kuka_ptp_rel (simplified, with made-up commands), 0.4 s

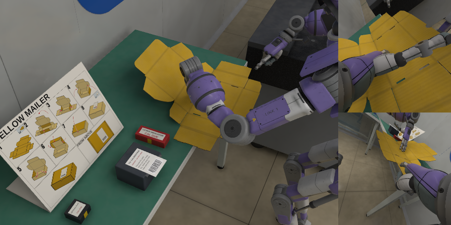R joints -8 64 16 114 101 -50 -62, 348 -312 796, 8 11 -99, 52 85 14, 0, tips 26 84 87, 27 143 97, 5 40 64, -10 38 58. L joints 72 26 -40 87 61 -96 -47, 509 127 822, -4 32 -94, -5 94 33, 96, tips 122 -1 31, 27 -143 97, 5 -158 96, -19 -147 95. Torso joints 406. Base. Camera 89 1122 1821, 35 -63 -69, -88 -48 -1

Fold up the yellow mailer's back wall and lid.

R: PTP_REL {A1 25.71, A2 1.83, A3 -18.90, A4 -9.95, A5 3.12, A6 -5.46, A7 -1.04}
L: PTP_REL {A1 -0.19, A2 1.42, A3 2.14, A4 5.10, A5 1.09, A6 -2.06, A7 4.33}
L: SET_middle({middle_x -8.4, middle_y 4.2, middle_z 4.2})
L: SET_ring({ring_x 2.4, ring_y 0.6, ring_z 2.1})
